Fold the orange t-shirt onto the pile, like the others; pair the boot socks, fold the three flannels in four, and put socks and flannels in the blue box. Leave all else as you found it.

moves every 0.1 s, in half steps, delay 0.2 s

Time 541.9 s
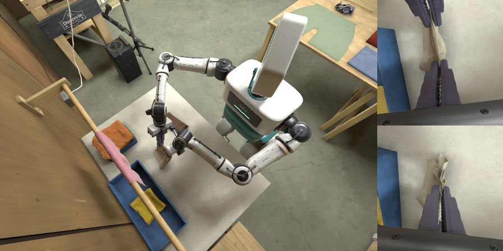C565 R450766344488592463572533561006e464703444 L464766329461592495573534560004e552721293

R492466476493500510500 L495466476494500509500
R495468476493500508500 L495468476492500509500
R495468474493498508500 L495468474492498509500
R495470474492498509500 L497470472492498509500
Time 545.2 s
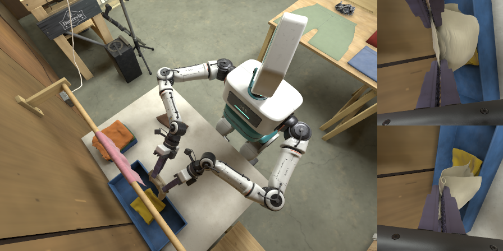C565 R451735293454558433544581539006e465698412 L464735278426557465545581538004e578714267

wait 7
R498498497498500501500 L498498497498500501500
R494496492498500504500 L495496494498500504500
R489492486495502506500 L492494486495500506500
R486490481492502509500 L488492481492500509500
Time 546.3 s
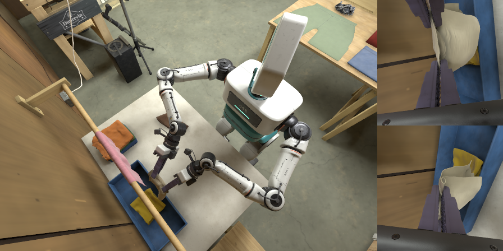C565 R451734293454557432544581538006e464698412 L464735278426557465544581538004e578714267

R480492477490500513500 L482492476490500513500
R479494476488500514500e501510494 L480496473488498514500
R478498474488500514500 L480498473488498514500
R478498474490500513500 L479500476490500513500
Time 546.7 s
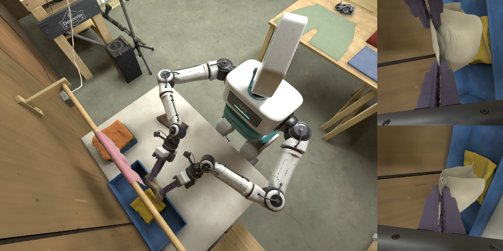C565 R448733289449549429537587533006e465699410 L461733274422549461538587533004e579715267

R479506476493500508500 L479506476493500508500
R479514478495500504500 L480514477496500505500
R479520478497500502500 L480520477498500504500
R480526480498500504500 L482524479497500502500
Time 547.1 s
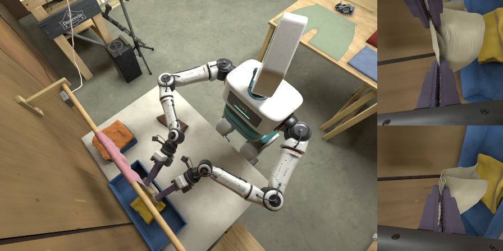C565 R443733283446540426531591527006e466702407 L456734268419540458531591527004e579718267

R480526480498500504500 L480526480497500502500
R479526478497500502500 L479526478498500504500
R477522480497500502500 L479524478498500504500
R477518480 L477520480e488502507
